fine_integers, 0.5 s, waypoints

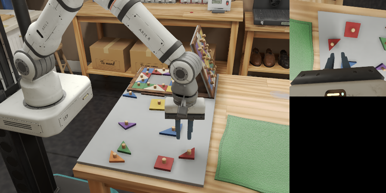R 637 -104 966, 0 1 -100, -98 -21 0, 22. Base. Camera 752 -755 1504, -29 80 -52, 95 31 -5
63662,-10372,96561,-24384,19719,21,2164,0,0,0

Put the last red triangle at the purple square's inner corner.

65943,-13282,95478,-23398,20895,0,2164,9,2,-2
